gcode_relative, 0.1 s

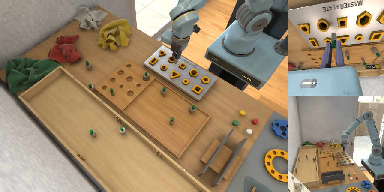R 425 -131 103, 0 1 -100, -11 99 1, 10. Base. Camera 918 157 737, -35 -36 -87, -68 73 -3

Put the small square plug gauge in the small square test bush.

G91 G1 X-5.0 Y5.9 Z-2.9 A0.0 B0.0 C0.0 S0.0
